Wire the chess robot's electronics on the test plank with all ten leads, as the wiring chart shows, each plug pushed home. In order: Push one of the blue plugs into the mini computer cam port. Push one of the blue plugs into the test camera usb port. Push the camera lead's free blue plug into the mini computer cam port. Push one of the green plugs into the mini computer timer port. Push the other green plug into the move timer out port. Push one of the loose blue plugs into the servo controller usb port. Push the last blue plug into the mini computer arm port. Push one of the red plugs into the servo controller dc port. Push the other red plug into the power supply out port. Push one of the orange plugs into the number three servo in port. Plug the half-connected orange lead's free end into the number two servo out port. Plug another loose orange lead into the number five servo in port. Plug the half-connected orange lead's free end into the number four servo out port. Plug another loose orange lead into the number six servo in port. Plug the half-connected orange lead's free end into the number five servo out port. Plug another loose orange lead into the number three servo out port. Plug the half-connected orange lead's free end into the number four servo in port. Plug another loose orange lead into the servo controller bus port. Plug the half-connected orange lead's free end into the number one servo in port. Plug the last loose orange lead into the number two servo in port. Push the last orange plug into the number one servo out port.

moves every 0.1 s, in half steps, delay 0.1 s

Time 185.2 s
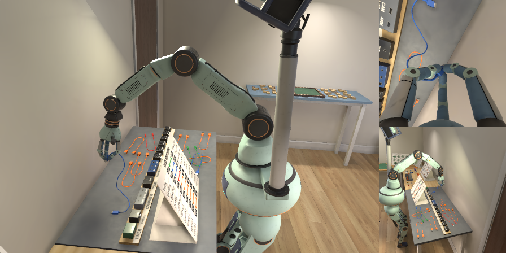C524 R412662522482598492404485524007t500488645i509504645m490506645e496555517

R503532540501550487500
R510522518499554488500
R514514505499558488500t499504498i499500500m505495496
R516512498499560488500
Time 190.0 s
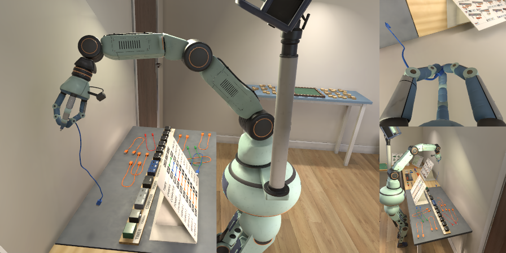C524 R403590451471584454439446441007t500487645i510505645m490506645e506543496

hold
hold
hold
hold
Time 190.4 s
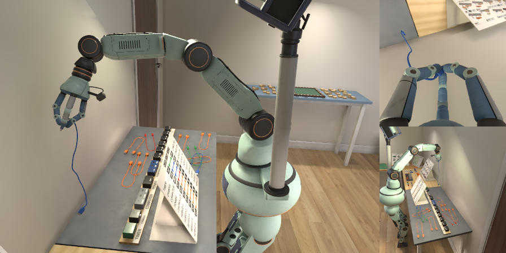C524 R403590451471584454439446441007t500487645i510505645m490506645e506543496

hold
hold
hold
hold
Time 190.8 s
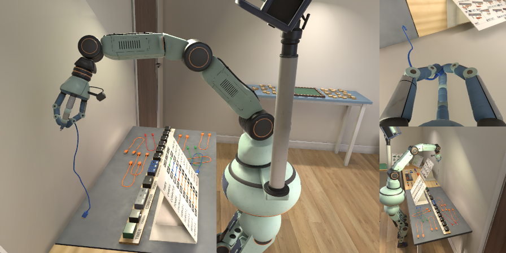C524 R403590451471584454439446441007t500487645i510505645m490506645e506543496

hold
hold
hold
hold
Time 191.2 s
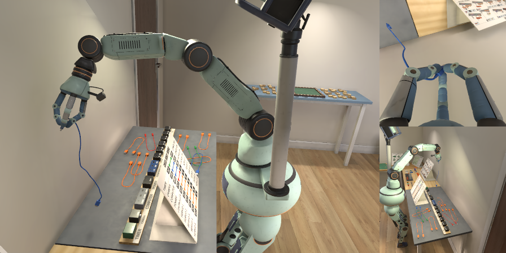C524 R403590451471584454439446441007t500487645i510505645m490506645e506543496

hold
hold
hold
hold
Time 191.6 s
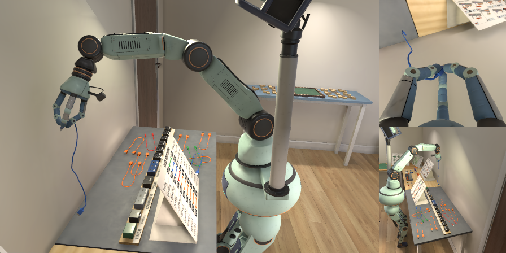C524 R403590451471584454439446441007t500487645i510505645m490506645e506543496

hold
hold
hold
hold
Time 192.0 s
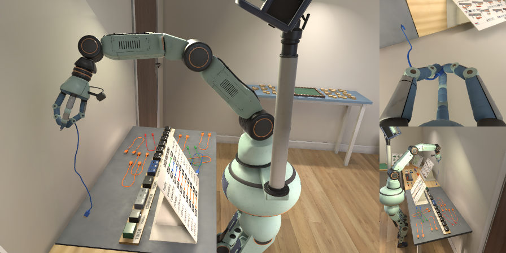C524 R403590451471584454439446441007t500487645i510505645m490506645e506543496

hold
hold
hold
hold
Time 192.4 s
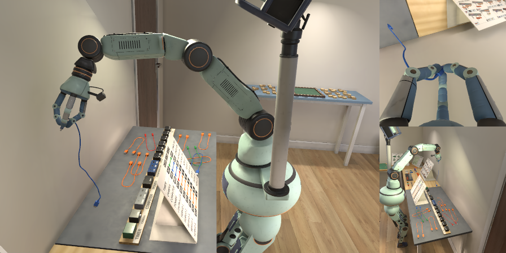C524 R403590451471584454439446441007t500487645i510505645m490506645e506543496

hold
hold
hold
hold
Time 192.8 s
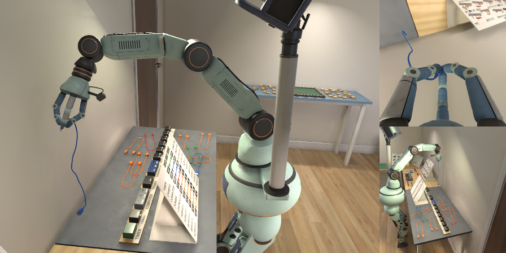C524 R403590451471584454439446441007t500487645i510505645m490506645e506543496

hold
hold
hold
hold
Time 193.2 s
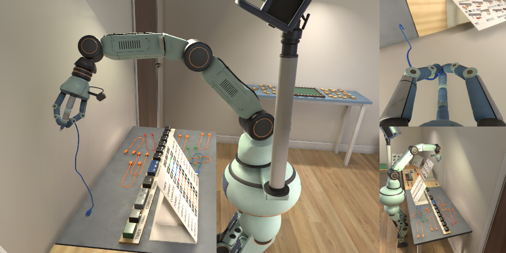C524 R403590451471584454439446441007t500487645i510505645m490506645e506543496

hold
Ri499501500m503495498
hold
hold
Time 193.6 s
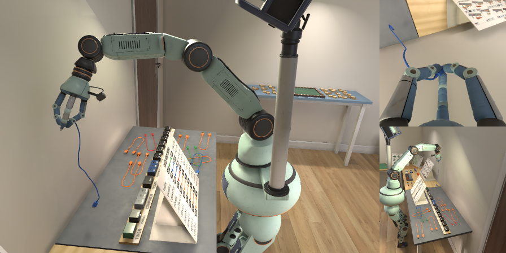C524 R403590451471584454439446441007t500487645i510505645m490506645e506543496

hold
Ri496498498m504496498
Rt500503499i497499499m503497499
Ri498499499m503496498
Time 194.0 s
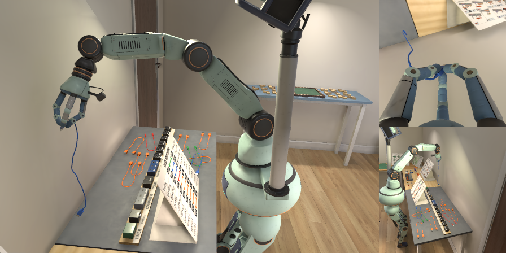C524 R403590451471584454439446441007t500487646i508505645m489506646e506543496

Rt499504498m504496497
Rt499505498i499499499
hold
hold
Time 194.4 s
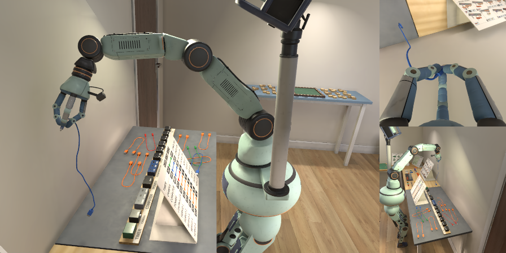C524 R403590451471584454439446441006t500488646i508505644m489506645e506543496

hold
hold
R513520493501500498500
R526544488501500494500
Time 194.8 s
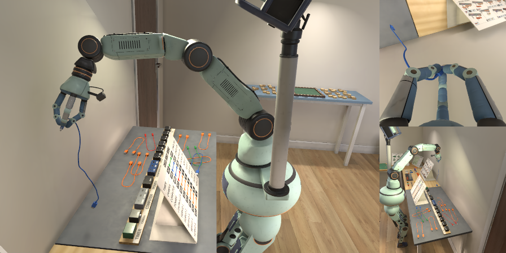C524 R404591450471584454439447441006t500488646i508505644m489506645e507543496

R534562488500500492500
R536574498500502492500
R527576518500506492500t499505498i499498500m505496498
R515574540500510490500t499506497i498497499m506495497
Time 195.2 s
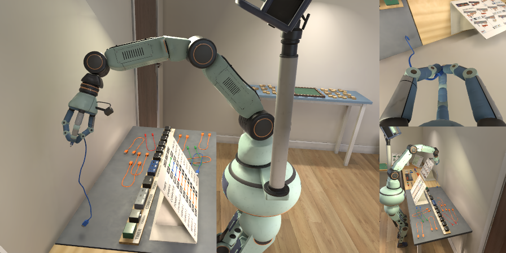C524 R410606450475586455435451443006t500488646i508504644m489506645e510540496

R504572554502512489500t499505497i499498499m505496497
R500566560504514491500t499504498i499499500
R499564564506518490500t499504498
R497560566508520492500t499504498
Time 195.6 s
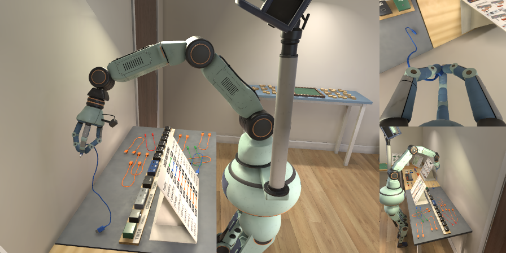C524 R411622463477588459425457449006t500488646i508504645m490506645e507541500

R496560569510522491500
R496558569511522493500
R496556569511524493500t499506497i497498498m506494496
R496554569511524495500t499505498i499499499m505495497
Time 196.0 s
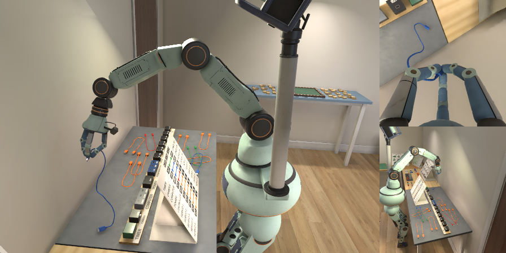C524 R410634478476592469415464460006t500488645i508504645m490506645e504544503

R494556571511524495500m504495497
R494556571509524496500t499505498i498499499m505495497
R494554573507526494500t499506497i497498498m506494496
R496550573506530492500t499505498i498499499m505495497
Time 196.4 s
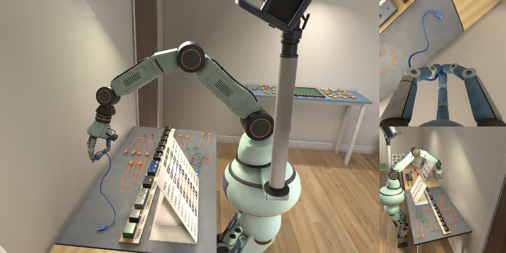C524 R408647494475595479408470474006t500488646i508504645m490506645e501548507

R495546575504536491500t499504498i499500500m504495498
R495546577502540491500t499505498i499499499m505495497
R496544579502540491500i500499500m504495497
R496542579502540489500
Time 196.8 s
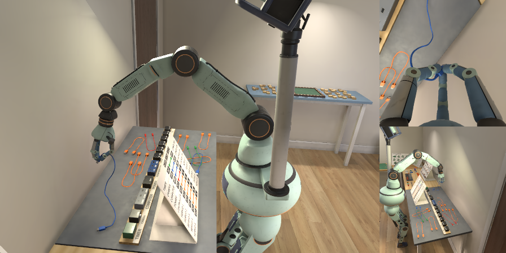C524 R407657511477597488403477501006t500488646i508504645m490506646e496553513

R496544581500542490500t499504498
R495542577501540494500i499500499
R497534564503534495500
R497524548501526496500
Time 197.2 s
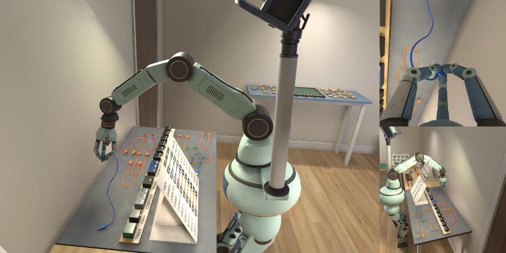C524 R407666528481598494406483529006t500488646i508504645m490506645e492560519

R500514525
R500504508502504500500
hold
hold
